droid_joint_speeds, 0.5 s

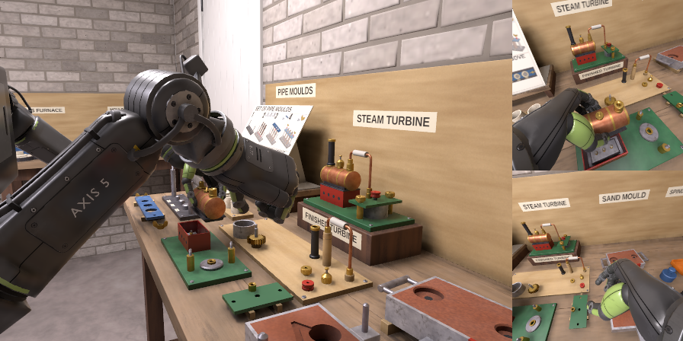R joints 10 51 21 115 70 -79 45, 465 -359 1053, 21 61 -76, 94 -33 -1, 21, tips 15 21 125, 15 72 125, 6 43 74, -10 40 66, -22 40 59. L joints 43 24 -45 115 32 -81 68, 491 7 970, 1 -47 -88, -100 -1 -1, 43, tips 16 -17 125, 21 -76 125, 4 -75 125, -12 -73 121, -28 -74 109. Torso joints 439. Camera 252 -819 1196, 40 90 -18, 91 -41 -1

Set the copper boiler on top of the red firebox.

[0.00, 0.00, 0.00, 0.00, 0.00, 0.00, 0.00, 0.78, 0.000, 0.000, 0.000, 0.000, 0.000, 0.000, 0.000, 0.000, 0.000, 0.000, 0.000, 0.000, 0.000, 0.000, 0.000, -0.16, 0.13, -0.03, 0.21, -0.07, 0.03, 0.08, 0.70, -0.003, -0.002, -0.002, 0.000, 0.000, 0.000, 0.000, 0.000, 0.000, 0.000, 0.000, 0.000, 0.002, 0.002, 0.000, 0.001]
